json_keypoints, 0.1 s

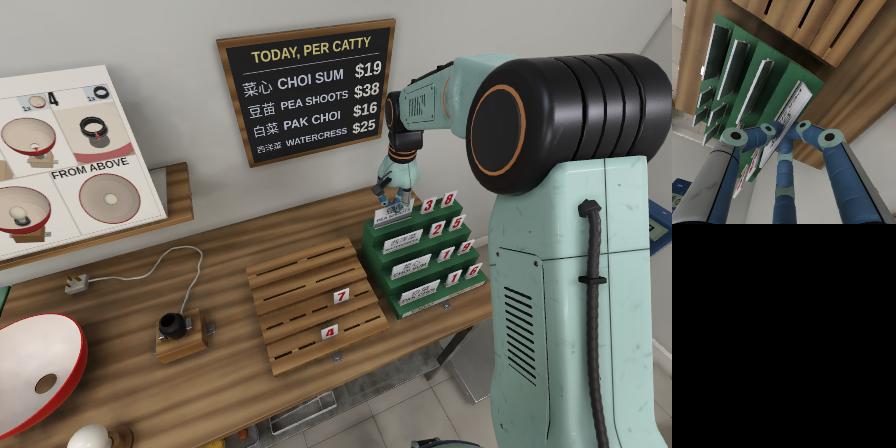R 546 -44 1012, 0 -5 -100, 98 19 -1, 0, tips 0 -10 146, 6 5 145, -5 5 146. Base. Head -10 48. Camera 49 196 1535, 66 -12 -74, -18 -98 0
{"arm": {"points": [545.9, -38.9, 1131.9, 535.9, -46.3, 1012.2, 555.8, -42.3, 1012.0], "thumb": [0.0, -9.9, 146.2], "index": [6.4, 4.6, 144.8], "middle": [-4.8, 4.6, 145.6]}, "base": [0.0, 0.0, 0.000], "head": [-0.181, 0.840]}

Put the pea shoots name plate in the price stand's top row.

{"arm": {"points": [548.3, -41.3, 1122.0, 534.2, -47.8, 1002.3, 558.8, -42.9, 1001.8], "thumb": [0.0, 5.3, 137.4], "index": [-9.3, -5.3, 133.6], "middle": [11.3, -7.4, 133.5]}, "head": [-0.181, 0.842]}
